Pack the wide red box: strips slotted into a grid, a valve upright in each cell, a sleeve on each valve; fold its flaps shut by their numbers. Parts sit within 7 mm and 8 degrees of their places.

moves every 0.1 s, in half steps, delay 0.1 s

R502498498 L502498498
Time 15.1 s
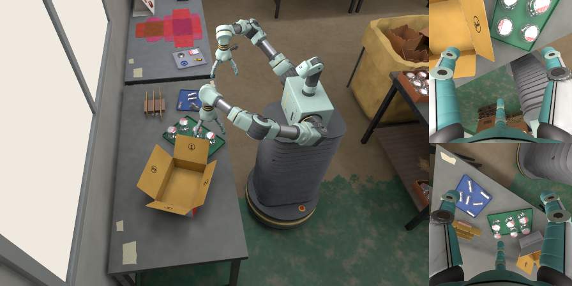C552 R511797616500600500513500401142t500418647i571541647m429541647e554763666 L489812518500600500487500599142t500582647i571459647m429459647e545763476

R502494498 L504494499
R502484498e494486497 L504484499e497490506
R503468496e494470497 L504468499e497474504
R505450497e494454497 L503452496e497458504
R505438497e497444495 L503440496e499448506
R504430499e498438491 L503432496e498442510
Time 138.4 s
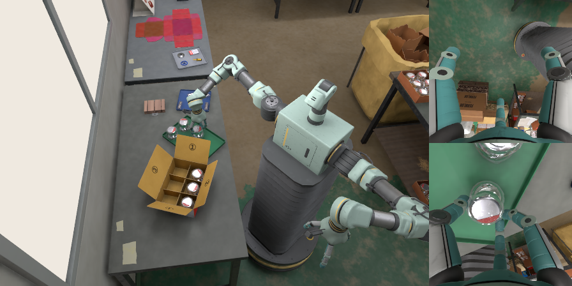C552 R476865568511599508579486560042t500434648i509505648m490504647e523772595 L593777352500600500434500575142t500582647i571459647m429459647e661737351

R501424496500502500500
R500394492e522482510
R499374485500506500500e519480508
R497364475500506500500e511478504
R493364464500508500500e496474497
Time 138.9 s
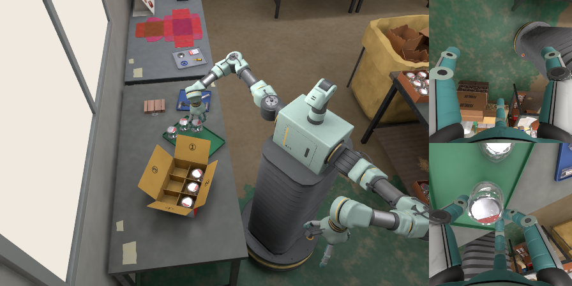C552 R476846566511599508580486559042t500434648i509505648m490504647e527769597 L593777352500600500434500575142t500582647i571459647m429459647e661736351

R488370449500506500500e476476487
R482376435500508500500e456484477
R478390416500506500500
R476404404500508500500
R473424389500508500500
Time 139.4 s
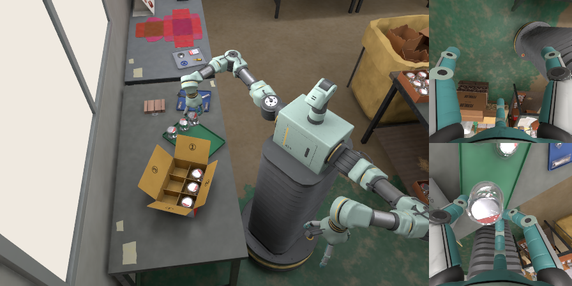C552 R472820553511599508583487555042t500434648i509505648m490504647e522764594 L593777352500600500434500575142t500582647i571459647m429459647e661736351

R468440380500508500500
R466458371500508500500
R464472369500508500500
R465486367498508500500
R465496365498508500500e407532392 Le498502500
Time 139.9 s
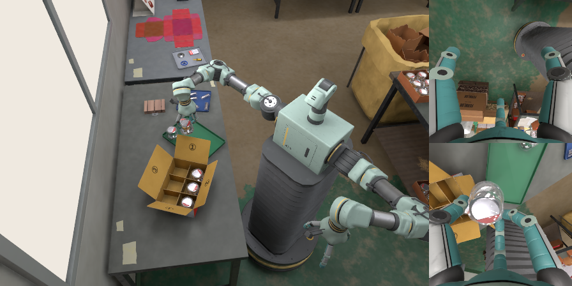C552 R465810527512599507586486550042t500434648i509505648m490504647e501768580 L593777352500600500434500575142t500582647i571459647m429459647e661736351

R465504365e413518389
R465506365500506502500e424502387 Le498500500
R463508366500506502500e430490387
R463512366500508502500e441486383 Le496500499
R465516367500508502500e448492380
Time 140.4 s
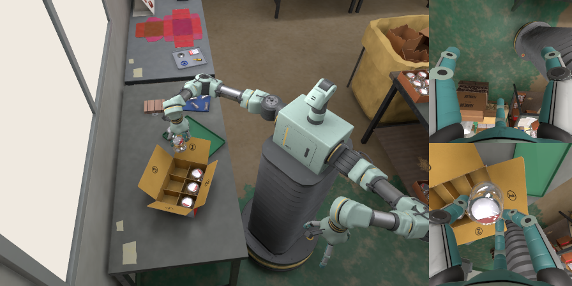C552 R457812499513599506588486545042t500434648i509505648m490504647e484772557 L593777352500600500434500575142t500582647i571459647m429459647e661736351

R464522369500508502500
R466528369500508502500
R466538373500508502500
R467552377500508500500
R469564386498506502500
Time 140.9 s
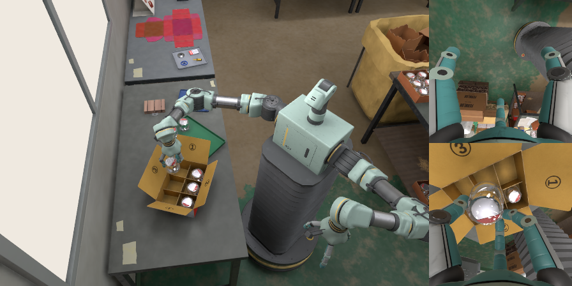C552 R449818470513599506591486540042t500434648i509505648m490504647e475772531 L593777352500600500434500575142t500582647i571459647m429459647e661736351

R473580399498506502500
R478594414498506502500
R483598440
R491592464
R495570483500502502500
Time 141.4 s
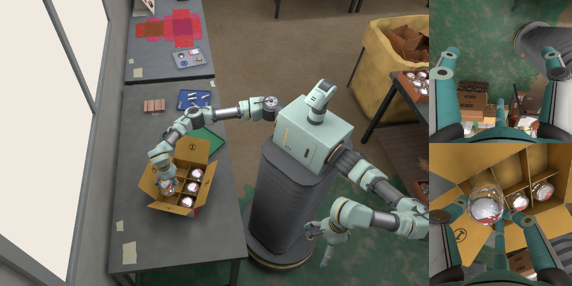C552 R444837451513599505592486536042t500434648i509505648m490504647e474781509 L593777352500600500434500575142t500582647i571459647m429459647e661736351

R499548494
R500524500
R502508502
hold
hold
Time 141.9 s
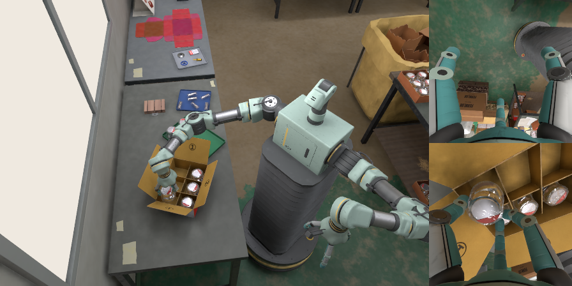C552 R443846449513599505592486536042t500434648i509505648m490504647e475787505 L593777352500600500434500575142t500582647i571459647m429459647e661736351

hold
hold
hold
R501496504
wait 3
R504504503
R504512503
R506528503
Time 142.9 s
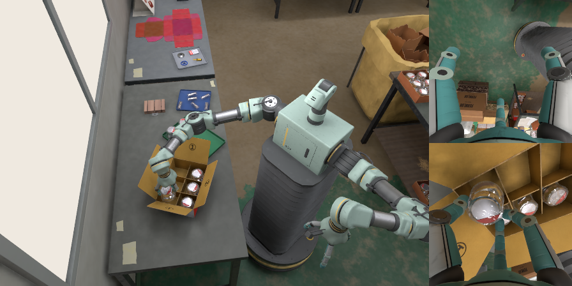C552 R443846449513599505592486536042t500434648i509505648m490504647e475787506 L593777352500600500434500575142t500582647i571459647m429459647e661736351

R504542501
R504556501
R502564500e512544482
R502562502e512544482
R504558503
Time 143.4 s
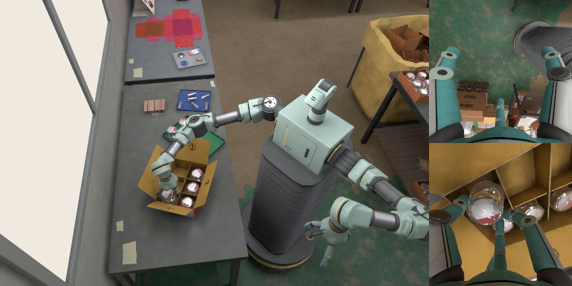C552 R443855449513599505592486536042t500434648i509505648m490504647e476793505 L593777352500600500434500575142t500582647i571459647m429459647e661737351

R502544502
R502528502
R502514500
hold
hold
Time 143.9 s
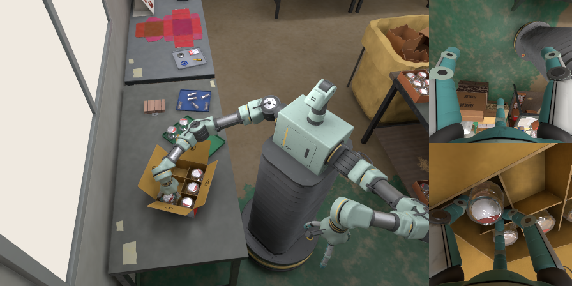C552 R443865449513599505592486536042t500434648i509505648m490504647e478799503 L593777352500600500434500575142t500582647i571459647m429459647e661737351

hold
Rt500495499i501502498m499503500
Rt500489498i504504499m499505500
Rt500487498i506506500m498506500
Rt500490498i504504499m499503500
